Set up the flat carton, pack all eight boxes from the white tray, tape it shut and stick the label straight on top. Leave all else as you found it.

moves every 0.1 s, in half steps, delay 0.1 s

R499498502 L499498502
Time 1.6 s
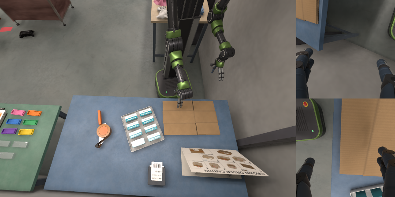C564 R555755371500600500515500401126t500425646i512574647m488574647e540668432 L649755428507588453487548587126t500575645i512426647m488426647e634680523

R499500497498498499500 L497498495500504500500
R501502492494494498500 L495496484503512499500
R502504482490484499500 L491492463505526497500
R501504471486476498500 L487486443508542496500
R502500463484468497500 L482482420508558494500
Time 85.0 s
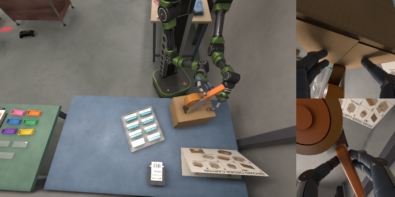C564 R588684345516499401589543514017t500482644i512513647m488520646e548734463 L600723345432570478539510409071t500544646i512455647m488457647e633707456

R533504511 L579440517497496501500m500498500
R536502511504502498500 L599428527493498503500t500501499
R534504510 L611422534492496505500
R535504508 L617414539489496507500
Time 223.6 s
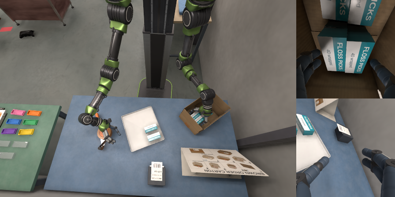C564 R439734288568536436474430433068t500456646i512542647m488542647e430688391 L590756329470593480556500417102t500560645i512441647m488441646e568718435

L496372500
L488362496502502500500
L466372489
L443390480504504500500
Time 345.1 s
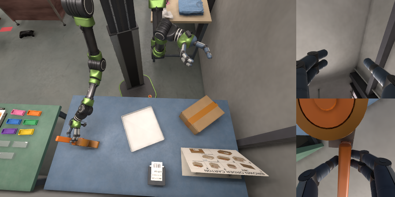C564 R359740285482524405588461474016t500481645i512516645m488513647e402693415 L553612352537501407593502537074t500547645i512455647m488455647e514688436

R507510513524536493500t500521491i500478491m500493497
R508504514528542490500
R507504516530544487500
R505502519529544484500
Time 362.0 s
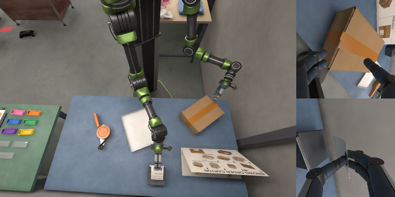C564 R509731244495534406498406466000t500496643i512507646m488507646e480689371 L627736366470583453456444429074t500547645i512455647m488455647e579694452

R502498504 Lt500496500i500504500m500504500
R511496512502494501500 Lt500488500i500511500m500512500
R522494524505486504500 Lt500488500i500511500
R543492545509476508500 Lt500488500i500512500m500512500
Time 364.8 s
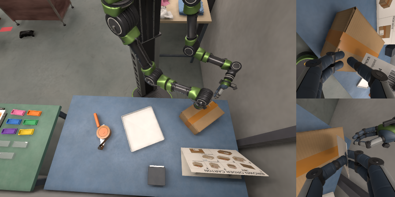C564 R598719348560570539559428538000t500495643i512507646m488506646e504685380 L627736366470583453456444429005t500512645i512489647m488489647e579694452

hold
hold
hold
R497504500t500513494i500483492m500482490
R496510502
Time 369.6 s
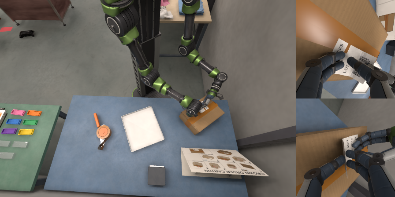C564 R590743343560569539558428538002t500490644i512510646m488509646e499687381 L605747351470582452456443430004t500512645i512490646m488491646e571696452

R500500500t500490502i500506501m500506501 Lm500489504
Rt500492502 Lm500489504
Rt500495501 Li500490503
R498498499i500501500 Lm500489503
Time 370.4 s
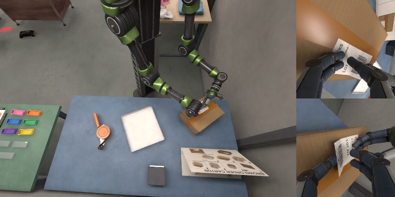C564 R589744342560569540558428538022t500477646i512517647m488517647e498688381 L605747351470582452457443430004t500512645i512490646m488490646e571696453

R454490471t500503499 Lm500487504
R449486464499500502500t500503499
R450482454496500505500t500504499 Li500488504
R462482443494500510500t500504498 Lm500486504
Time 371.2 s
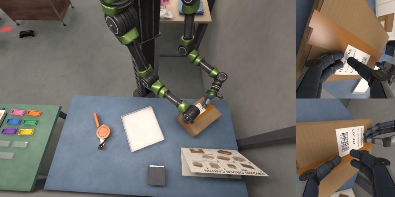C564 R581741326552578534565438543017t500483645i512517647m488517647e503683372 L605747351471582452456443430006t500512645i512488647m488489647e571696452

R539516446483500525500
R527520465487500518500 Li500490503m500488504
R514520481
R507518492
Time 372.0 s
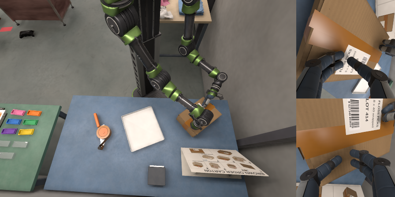C564 R587746315539588526574453548015t500485645i512517647m488517647e514672365 L605747351470582452456443430006t500512645i512489647m488489647e571696452

Rt500496501
Rt500495501
Rt500494502 Li500491502m500488503
L495510506
Rt500493503 L489508506501498498500
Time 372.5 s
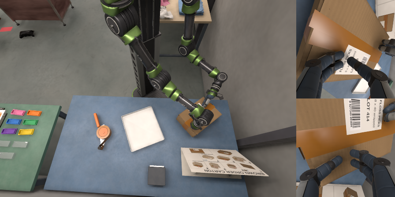C564 R587747315539589526574454549015t500485644i512517647m488517647e515672365 L605747351470582452456443430006t500512645i512489647m488489647e571696452

L475506508503496500500
Rt500492503 L461506509502494501500
L449506504502494501500m500490503
Rt500492503 L443508493i500494502
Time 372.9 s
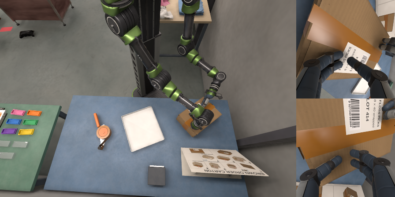C564 R588746315538589526574454549016t500484645i512517647m488517647e515672365 L601747352472583451458444429008t500512645i512486647m488487647e567696456

L442508482502496501500i500495502m500492503
Rt500492503 L443510474i500496502
Rt500491502 L445510469i500497502m500493503
L447510467m500494502
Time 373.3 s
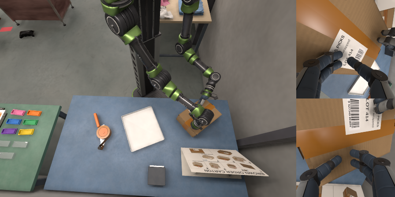C564 R588746316539589526574454549016t500483645i512517647m488517647e515672365 L593746349473583451459444428009t500512645i512486647m488486647e565697458

L445510466i500498501m500495502
Rt500491503 L445508466i500498501
L451508465i500498501m500495502
L460508463i500498501m500495502
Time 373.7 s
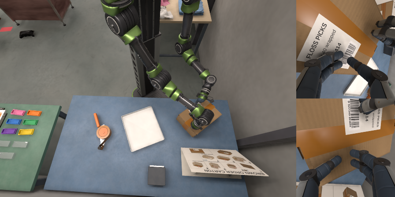C564 R588746316539589526574454549017t500483645i512517647m488517647e515672365 L584747343473583451460444428007t500512645i512487647m488487647e565696456

Rt500490503 L477508462i500498501m500495502
L497506458i500498501m500496502
L516506463i500499501
L529506472
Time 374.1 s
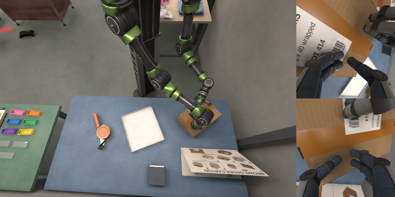C564 R588746316539589526574454549017t500483645i512517647m488517647e515672365 L581747336473583451460444428006t500512645i512488647m488488647e567696451

Rt500489503 L539506491
L543504511
L547504525
L548504533i500497501
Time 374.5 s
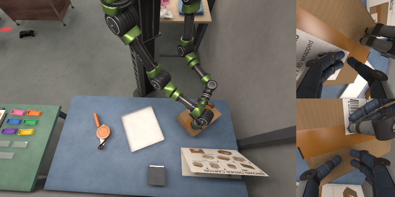C564 R588746316539589526574453549017t500483645i512517647m488517647e515672365 L587747335472583451460444428005t500512645i512490647m488490647e569695449

Rt500488503 L548504536
L550504537
L548504536i500497500
Rt500488503 L547504535
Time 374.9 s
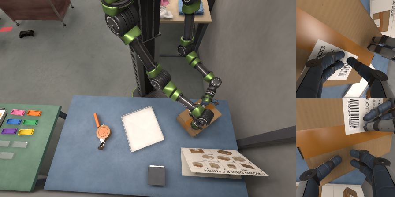C564 R588746316539589526574454549017t500483645i512517647m488517647e515672365 L596747341473583451460444428005t500512645i512490647m488489647e570695451

L540504530i500497500
Rt500487503 L530504523
L519504514
L509504508m500493501
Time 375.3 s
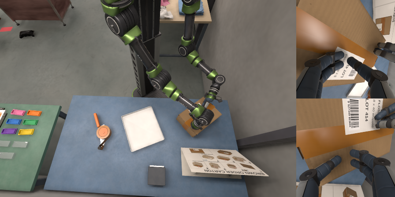C564 R588746316539589526574454549017t500483645i512517647m488517647e515672365 L602747345472583451460443428005t500512645i512489646m488490647e571695451

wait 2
Li500497501
Lm500494502
R496506502t500477502i500508500m500509500 L500502503t500510500i500487501m500484502
R496502502t500466500i500517500m500517500 L500496503t500518500i500478501m500475501
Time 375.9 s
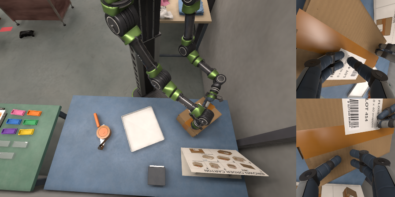C564 R588746316539589526574453549018t500482645i512517647m488517647e515672365 L603747346473583451460444428006t500512645i512489646m488489646e571695451

R496490502t500455498i500524500m500524500 L500486503t500524500i500468500m500465499
R493478502t500448494i500527500m500527500 L497472503t500526500i500460498m500455497
R487464500500502500500t500450492i500522500m500522500 L499456504t500526500i500452494m500448493
R478448494500504497500t500461491 L505440507498502499500i500457493m500455492
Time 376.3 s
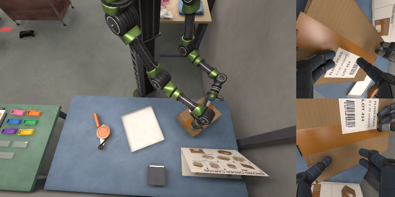C564 R588742316539589525574454549079t500447645i512544647m488544647e514673366 L604743346473583451460444428064t500540646i512459646m488458645e571696452

R465436486497506495500i500506499 L516428512500502497500i500470493m500466492
R447424476492510491500t500511504 L528420519498502496500i500502502m500495500
R422428467488516487500t500524508 L542420528498502493500t500502500i500518506m500518507
R399434458483522483500t500524507 L555424537497502492500i500521506m500524508
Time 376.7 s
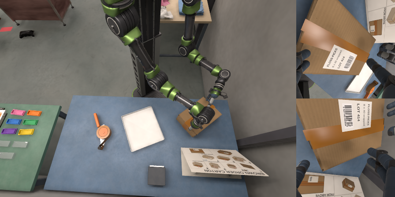C564 R582731312543588521575453547110t500426640i512553647m488553647e506679368 L607731348474583451458444428110t500553646i512429642m488424640e571696452

R383438452479526479500t500515503 L565428541496502489500m500519505
R374440450476528479500 L570430542496502489500
R377442452476528479500 L567434542496504489500
R386448457477526480500 L560440538497504492500
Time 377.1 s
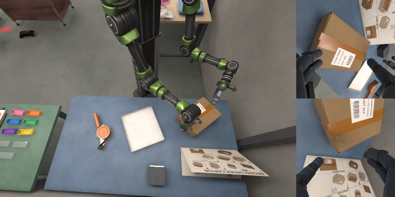C564 R563720303555584502576449542090t500445645i512553646m488553647e491688375 L618719355478583449454445430091t500554646i512446646m488446646e575695451

R407456467482520484500 L549454532498502493500i500501500
R433468477486514488500 L536466523498500493500
R459480486492510493500 L521480515
R478490494 L509490508
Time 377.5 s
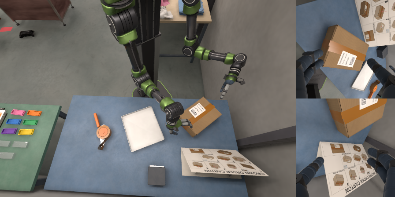C564 R548713297562577487575447538090t500446645i512553646m488553647e483691379 L627711360482583448451446432090t500554646i512447646m488446646e578694451

R492496501498502499500
R497498500
hold
hold
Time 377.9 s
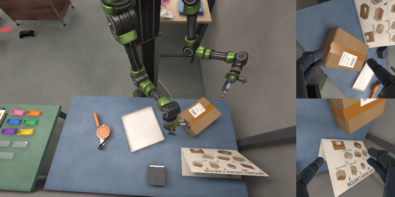C564 R547712296562577485575446538090t500446645i512553646m488553647e483692380 L628710360482583448450446432090t500554646i512447646m488446646e579694450

hold
hold
hold
hold
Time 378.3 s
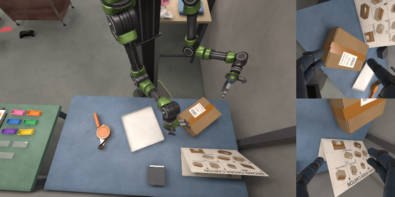C564 R547712296562577485575446538090t500446645i512553646m488553647e483692380 L628710360482583448450446432090t500554646i512447646m488446646e579694451

hold
hold
hold
hold
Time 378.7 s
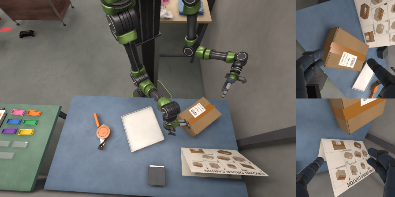C564 R547712296562577485575446538090t500446645i512553646m488553647e483692380 L628710360482583448450446432090t500554646i512447646m488446646e579694451

done
